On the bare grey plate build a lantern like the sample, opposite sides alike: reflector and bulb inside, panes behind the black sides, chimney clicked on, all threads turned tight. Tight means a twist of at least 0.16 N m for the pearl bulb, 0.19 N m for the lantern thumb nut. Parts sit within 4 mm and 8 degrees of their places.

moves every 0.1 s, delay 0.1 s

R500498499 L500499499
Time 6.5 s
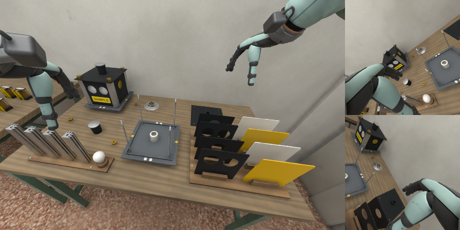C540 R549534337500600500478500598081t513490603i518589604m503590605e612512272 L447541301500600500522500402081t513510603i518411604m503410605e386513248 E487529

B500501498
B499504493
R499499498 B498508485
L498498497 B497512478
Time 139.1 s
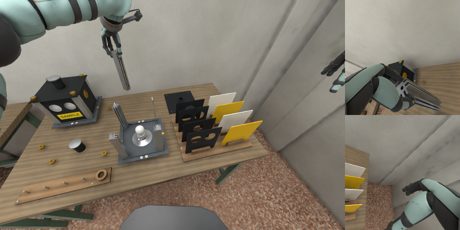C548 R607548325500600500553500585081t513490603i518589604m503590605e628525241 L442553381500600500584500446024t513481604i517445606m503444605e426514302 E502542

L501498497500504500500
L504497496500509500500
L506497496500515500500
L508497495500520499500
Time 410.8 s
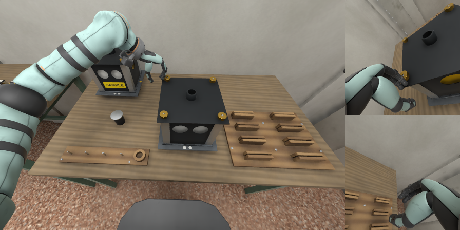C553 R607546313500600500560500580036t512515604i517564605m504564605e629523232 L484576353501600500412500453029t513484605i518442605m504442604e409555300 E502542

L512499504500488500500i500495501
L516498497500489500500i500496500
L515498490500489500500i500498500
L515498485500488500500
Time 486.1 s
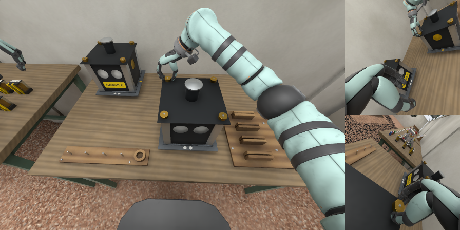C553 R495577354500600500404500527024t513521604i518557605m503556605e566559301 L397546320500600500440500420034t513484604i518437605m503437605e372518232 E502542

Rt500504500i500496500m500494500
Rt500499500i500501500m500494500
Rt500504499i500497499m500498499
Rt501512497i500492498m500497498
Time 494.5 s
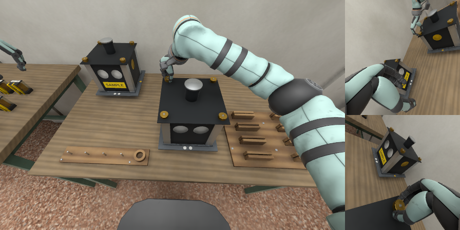C553 R495578354500600500453500588015t510525604i518554605m503552605e570553301 L397546320500600500440500420034t513484604i518437605m503437605e372518232 E502542

R501498499500524500500t507520493i499487496
R501498499500522500500t509522492i498487495m501491497
R502498499500520500500t511525491i498486495m501490496
R502498499500519500500t513525491
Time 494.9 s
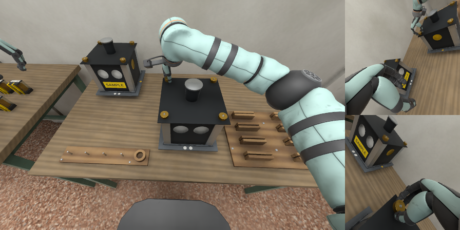C553 R495578354500600500487500599014t506525604i519552605m503552605e566549302 L397546320500600500440500420034t513484604i518437605m503437605e372518232 E502542

R502498498500518500500t515525490
R501498498501516500500i498486494
R500498499501510500500
R501498499t518524490i497484493
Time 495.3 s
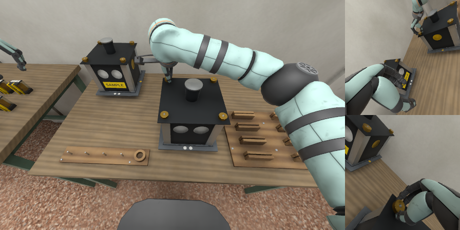C553 R495578354500600500513500599012t504527603i520552605m504551605e561545303 L397546320500600500440500420034t513484604i518437605m503437605e372518232 E502542

hold
Rt520524490
hold
Rt520525489m500494497
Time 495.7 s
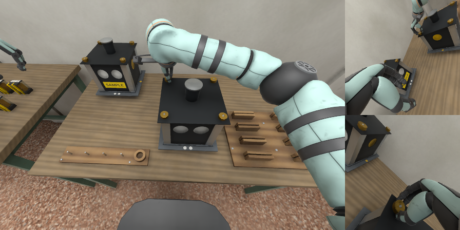C553 R495578354500600501516499599012t504527603i519552605m504551605e561545303 L397546320500600500440500420034t513484604i518437605m503437605e372518232 E502542

Rt513519493i500488496m500498499
R496497498t503506499i500496499m500501500
Rt498499500i500501500m500502501
R497497499t499498500m500502501
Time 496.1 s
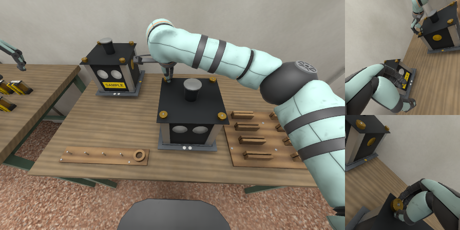C553 R495578354500600500516499599011t508527604i518553605m504548604e560545303 L397546320500600500440500420034t513484604i518437605m503437605e371518233 E502542

Rt500498500i500501500m500502500
Rt501498500i500502500m500503500
R499498498500497500500t503495500i500506500m500507500
R500499498499482500500t506492500i500508500m500511500
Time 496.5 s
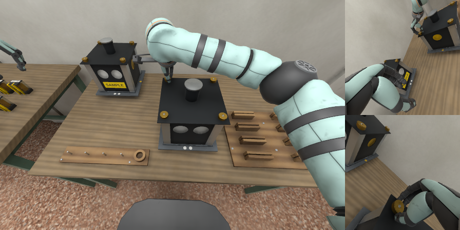C553 R495577354500600500517500599017t504523604i517555605m503551604e560544303 L397546320500600500440500420034t513484604i518437605m503437605e371518232 E502542

R501500498499466500500t508493500i500506500m500511500
R502499499500459501500t505497500i500502500m500507500
R502498499500457501500t503505501i500497500m500498501
R501498499500456501500i500495500m500496501
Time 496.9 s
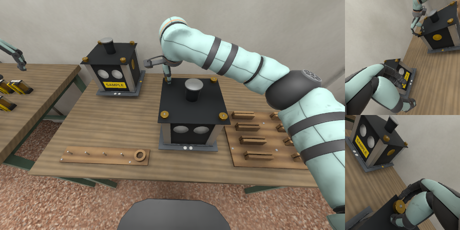C553 R495578354501600499475501597034t512516604i517562605m503563605e568550302 L397546320500600500440500420034t513484604i518437605m503437605e372518233 E502542

R501499499501460501500
R501499499501475500500t500505500i500495500m500495500
Rt500505500i500495500m500494500
Rt500500499i500495500m500494500
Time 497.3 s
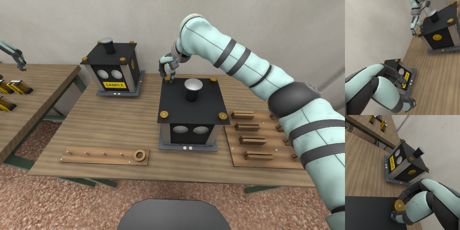C553 R495578354500600500428500570023t513522605i517557605m503558606e571556301 L397546320500600500440500420034t513484604i518437605m503437605e371518232 E502542

Rt500499500i501500500m500494500
Rm500494500
R501499498500501500500t500507499i500495499m500498499
R501499498500508500500t501518495i499488497m500496497
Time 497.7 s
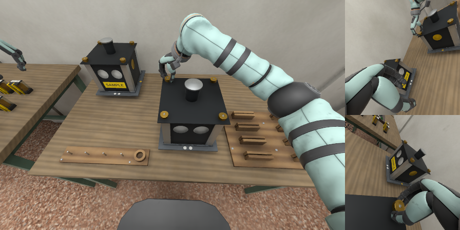C553 R495578354500600500428500569020t513521605i518556606m503552606e572556301 L397546320500600500440500420034t513484604i518437605m503437605e372518232 E502542

R501499498500516500500t503526490i499483494m501492495
R501498499500522500500t503523491
R501498499500527500500t504522492i499485494
R501498499500528500500m500492497
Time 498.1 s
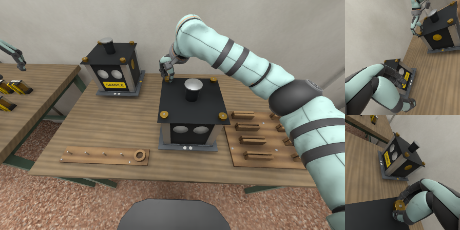C553 R495578354500600500440500580016t511525604i518553605m503552605e571554301 L397546320500600500440500420034t513484604i518437605m503437605e372518232 E502542

R501498499500526500500t506519494i498488496m500493498
R502498499500523500500t509521492i498487495m500493497
R502498499501522500500t511523491i498486495m500491496
R502498499501521500500t512525490i499485494
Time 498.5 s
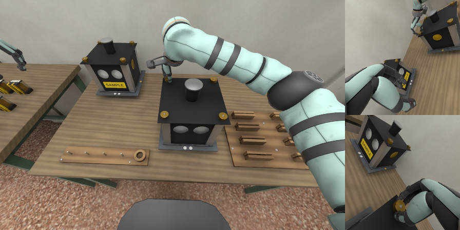C553 R495578354500600500479500598014t506525604i518552605m504552605e568549302 L397546320500600500440500420034t513484604i518437605m503437605e372518232 E502542

R502498499500519500500t514525490
R501497498500518500500
R500497499500516500500
R500498499500510500500t516524490i496484493
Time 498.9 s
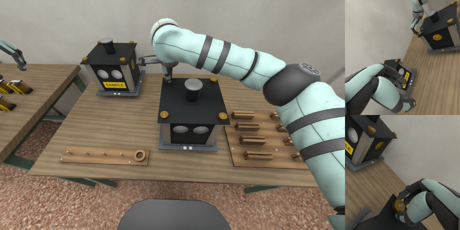C553 R495578354500600500508500600012t505527603i520551605m503551604e562545303 L397546320500600500440500420034t513484604i518437605m503437605e372518232 E502542

Rt518524490
hold
Rt521525489m501493497
hold
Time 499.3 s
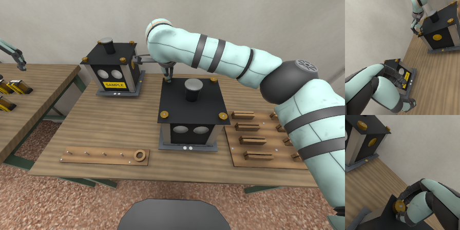C553 R495578354501600500516500599012t504526603i517552605m503550604e561544302 L397546320500600500440500420034t513484604i518437605m503437605e372518232 E502542

Rt518525489m500498499
Rt513519493i501487496m500499500
R496497499t504507499i500495499m500499500
Rt500499500i499500500m500501500
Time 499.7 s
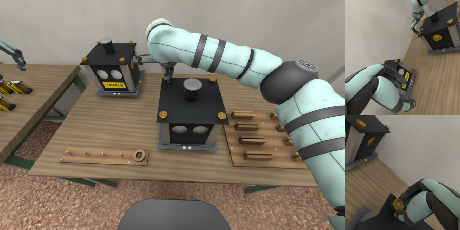C553 R495578354501600500517500599011t508526603i516553605m503547603e560544303 L397546320500600500440500420034t513484604i518437605m503437605e371518233 E502542

R497497498t500499500i499501500
Rt502499500i500502500m500502500
Rt502498500i500502500m500502500
Rt504495500i500505500m500507500
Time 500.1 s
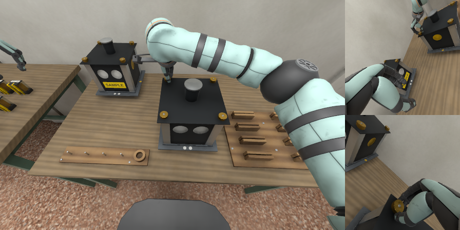C553 R495577354501600500517500599016t505524603i515555605m503550604e560544302 L397546320500600500440500420034t513484604i518437605m503437605e371518232 E502542

R500496499t506491500i501509499m500512500
R500493499t505493501i502507500m501513501
R501486499t503496501i502503500m501508501
R503478498500499500500t502500501m500502501
